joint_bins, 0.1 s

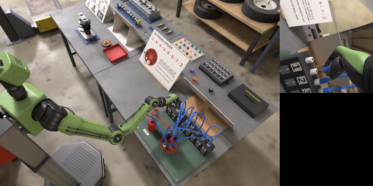R joints 30 39 73 -47 -6, 639 -582 989, 20 -67 -72, 95 -6 31, 0, tips 2 37 122, 17 56 125, 7 45 63, -10 43 56. Torso joints 718. Base. Camera -86 -767 2113, 48 33 -81, 56 -83 0

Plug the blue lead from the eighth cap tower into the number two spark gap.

128 128 128 128 128 0 128 128 128 128 128 128 128 128 128 128 128 128 128 128 128 128
